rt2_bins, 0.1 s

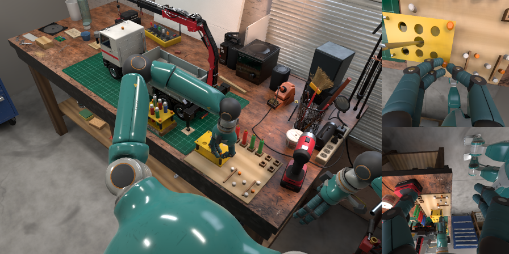R 360 -191 989, 4 33 -94, -99 12 0, 110, tips 0 -64 146, 12 63 147, -12 63 147. L 444 146 901, 7 9 -99, -5 -99 -9, 2, tips 0 10 146, 12 -12 147, -12 -6 146. Base. Camera -227 -184 1735, 60 41 -69, 57 -82 0

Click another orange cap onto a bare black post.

0 128 128 128 128 128 128 33 128 128 128 128 128 128 128 128 128 128 128 128 128 128 128 255 128 128 128 128 128 128 128 128 128 128 128 128
